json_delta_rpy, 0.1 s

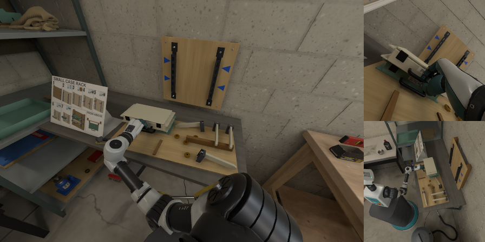R 576 -344 86, 30 -64 -71, 30 -64 71, 5, tips 15 37 124, 20 57 125, 5 58 124, -12 58 121, -27 55 109. Base. Head -51 36. Camera 84 -71 558, 46 -63 -62, -78 -63 6

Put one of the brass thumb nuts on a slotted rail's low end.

{"arm": {"position": {"x": -0.5, "y": 0.7, "z": -0.1}, "grip": 0.00, "thumb": {"thumb_x": -1.3, "thumb_y": -19.0, "thumb_z": 8.0}, "index": {"index_x": 1.3, "index_y": 10.1, "index_z": 4.0}, "middle": {"middle_x": 0.0, "middle_y": 4.0, "middle_z": 2.0}, "ring": {"ring_x": 0.0, "ring_y": 1.1, "ring_z": 1.1}}}
